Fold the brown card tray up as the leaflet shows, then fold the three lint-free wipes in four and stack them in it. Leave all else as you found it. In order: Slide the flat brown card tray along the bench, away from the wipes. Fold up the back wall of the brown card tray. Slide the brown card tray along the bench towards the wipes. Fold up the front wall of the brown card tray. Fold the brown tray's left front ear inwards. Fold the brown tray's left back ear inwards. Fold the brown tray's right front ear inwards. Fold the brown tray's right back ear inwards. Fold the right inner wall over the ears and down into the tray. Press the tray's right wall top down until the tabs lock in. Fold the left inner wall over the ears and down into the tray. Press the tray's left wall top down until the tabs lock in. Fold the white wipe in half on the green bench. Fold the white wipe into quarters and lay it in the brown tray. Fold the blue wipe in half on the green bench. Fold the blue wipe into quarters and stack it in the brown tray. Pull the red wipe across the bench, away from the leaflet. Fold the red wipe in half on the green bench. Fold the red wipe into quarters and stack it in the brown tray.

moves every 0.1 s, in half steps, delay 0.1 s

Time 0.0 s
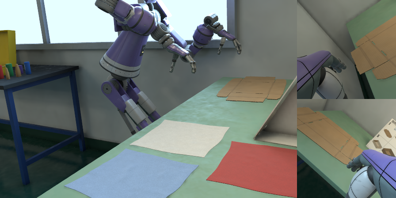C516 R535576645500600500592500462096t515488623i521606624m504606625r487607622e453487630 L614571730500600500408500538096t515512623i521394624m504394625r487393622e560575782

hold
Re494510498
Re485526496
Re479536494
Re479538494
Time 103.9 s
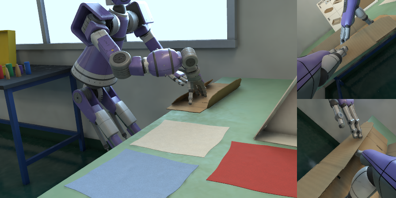C516 R543605606495599484544516588096t515494624i524642599m504652603r486634607e465556594 L530606653512599491420515558029t555396574i527356597m504347601r483358601e520581744

Lm499508508
hold
Lm499508508
Lm500507508
hold
L499502504m500507508
L495494505m500506507
L492486508m500505505
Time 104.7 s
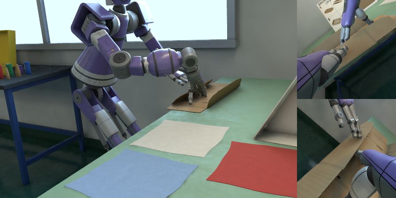C516 R543605606495599484544516588096t515494624i524642599m504652603r486634607e465556594 L530605653512599491420515559029t555396574i527356597m504349604r483358601e520581744

L487482511m500503503
L480486513m500501501
L475494516
L472500519m500499498
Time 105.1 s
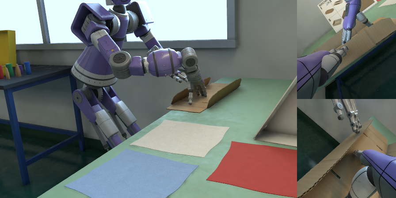C516 R543605606495599484544516588096t515494624i524642599m504652603r486634607e465556594 L527601656511599491420514559027t555396574i527356597m504352608r483358601e520582744

L473504523m500499498e493500517
L475506528m500498497e495498524
L481506532
L486506534503502503500m500497497
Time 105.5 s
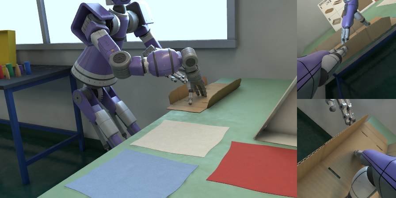C516 R543605605495599484544516588096t515494624i524642599m504652603r486634607e465556594 L521602661510599492420513559027t555396574i527356597m504351606r483358601e518582747

L493504533503504503500m500497497
L501498534505504505500
Rm502488511 L503496532508506508500
L506494523508504508500
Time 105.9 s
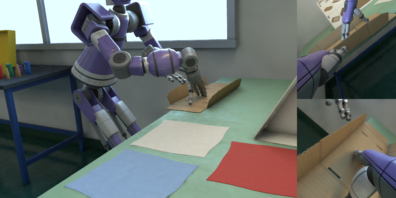C516 R543605605495599484544516588096t515494624i524642599m504652603r486634607e465556594 L519602668508599494421510560029t555396574i527356597m504347603r483358601e518580755

L506498510
hold
hold
hold
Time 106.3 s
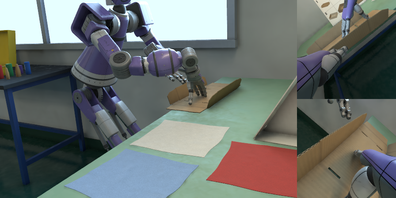C516 R543605605495599484544516588096t515494624i524642599m504652603r486634607e465556594 L519601671504600497422505562029t555396574i527356597m504347602r483358601e519579757

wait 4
Li498505506m500512511r501502502
Li497504505r503511510
Li497504505m499513511r503512511
L502500499i498504505m499514509r502510508
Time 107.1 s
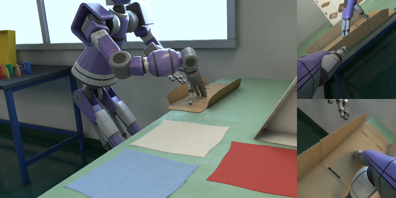C516 R543605605495599484544516588096t515494624i524642599m504652603r486634607e465556594 L519601671504600497422505562022t555396574i525360601m504358612r485367610e519579757

Li499505505m500514509r501505503
Li499507506m500514508
Li499506505m500513506r500499499
Li499505505r500496497
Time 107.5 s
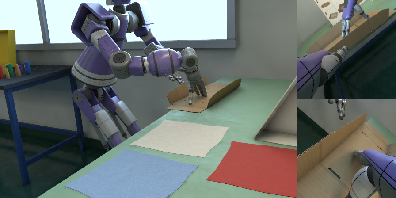C516 R543605605495599484544516588096t515494624i524642599m504652603r486634607e465556594 L520601671504600497422505562010t556396574i523367608m504375623r487378618e519579757

Li499505504m500506501
Li500506505m500505500
Li499510507m500505500
Li500510506m500505500
